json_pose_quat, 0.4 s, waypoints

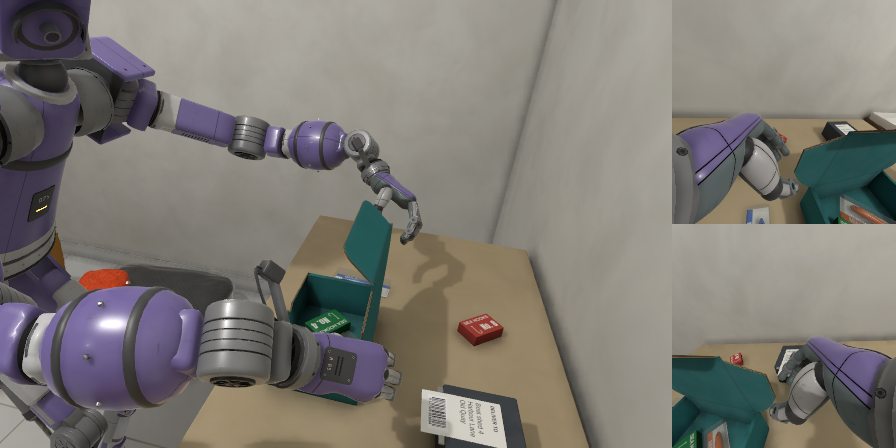R 703 -197 163, 0 71 -71, 100 0 0, 36, tips 15 21 124, 21 72 126, 4 72 126, -12 73 122. L 702 186 162, 0 -71 -71, -100 1 0, 36, tips 15 -22 124, 21 -72 125, 4 -73 125, -12 -73 122. Base. Camera 742 -653 591, -17 88 -45, 97 22 8
{"right": {"position": [0.703, -0.197, 0.163], "rotation": [0.271, -0.655, -0.652, -0.271], "gripper": 0.036, "thumb": [0.015, 0.021, 0.124], "index": [0.021, 0.072, 0.126], "middle": [0.004, 0.072, 0.126], "ring": [-0.012, 0.073, 0.122]}, "left": {"position": [0.702, 0.186, 0.162], "rotation": [0.271, 0.651, -0.655, 0.270], "gripper": 0.036, "thumb": [0.015, -0.022, 0.124], "index": [0.021, -0.072, 0.125], "middle": [0.004, -0.073, 0.125], "ring": [-0.012, -0.073, 0.122]}, "base": [0.000, 0.000, 0.000]}

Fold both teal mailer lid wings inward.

{"right": {"position": [0.700, -0.171, 0.162], "gripper": 0.020, "thumb": [0.015, 0.030, 0.124], "index": [0.021, 0.061, 0.126], "middle": [0.004, 0.063, 0.126], "ring": [-0.012, 0.065, 0.122]}, "left": {"position": [0.700, 0.161, 0.162], "gripper": 0.024, "thumb": [0.015, -0.029, 0.124], "index": [0.021, -0.066, 0.125], "middle": [0.004, -0.067, 0.125], "ring": [-0.012, -0.065, 0.122]}}
